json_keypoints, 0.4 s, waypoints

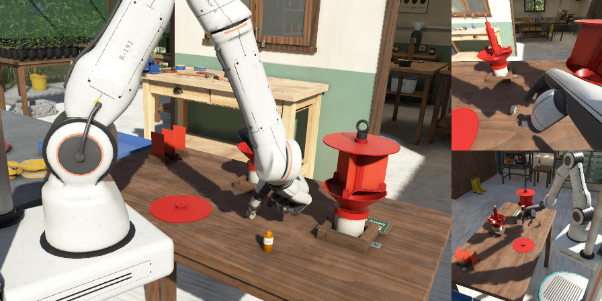R 526 10 917, 0 57 -82, 100 0 0, 24, tips 21 35 177, 22 98 178, 9 62 105, -14 57 94, -30 56 85. Base. Camera -193 -709 1392, 60 74 -31, 78 -62 4
{"arm": {"points": [526.4, -58.9, 1015.7, 504.4, 9.5, 917.1, 548.4, 9.6, 917.2], "thumb": [20.8, 34.8, 176.9], "index": [21.7, 98.2, 177.8], "middle": [9.1, 62.0, 105.3], "ring": [-14.2, 56.7, 93.5], "little": [-30.1, 55.7, 84.8]}, "base": [0.0, 0.0, 0.000]}

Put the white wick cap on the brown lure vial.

{"arm": {"points": [528.3, -22.4, 980.6, 506.1, 46.0, 882.1, 550.0, 46.5, 882.3], "thumb": [20.8, 34.9, 176.9], "index": [21.5, 97.8, 177.7], "middle": [8.9, 62.5, 105.0], "ring": [-14.5, 56.9, 93.5], "little": [-29.6, 55.4, 84.1]}, "base": [0.1, 0.0, 0.000]}
